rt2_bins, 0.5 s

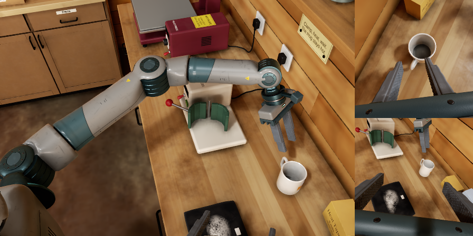R 542 -47 1233, 52 65 -56, 82 -55 12, 128. L 838 237 1054, 26 -38 -89, -83 -55 0, 48. Camera 383 -273 1889, 12 64 -76, 97 -23 -4

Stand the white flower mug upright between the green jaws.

0 128 128 128 128 128 128 0 139 118 115 130 132 125 160
